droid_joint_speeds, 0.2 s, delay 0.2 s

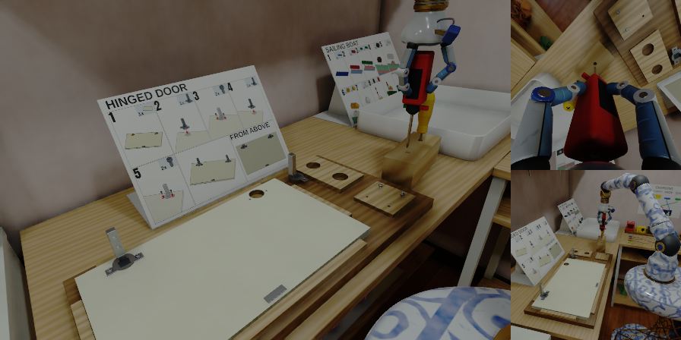R joints 47 40 -5 66 4 73 -71, 427 -435 227, 1 -1 -100, 94 33 1, 41, tips 0 -25 145, 20 15 146, -31 18 146. Torso joints 516. Base. Camera 136 256 416, 69 -54 -48, -65 -76 -9

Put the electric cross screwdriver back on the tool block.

[0.01, -0.03, 0.00, 0.11, 0.01, -0.09, -0.01, 0.82, 0.000, 0.000, 0.000, 0.000, 0.000, 0.000, 0.000, 0.000, 0.000, 0.000, 0.000, 0.000, 0.00]
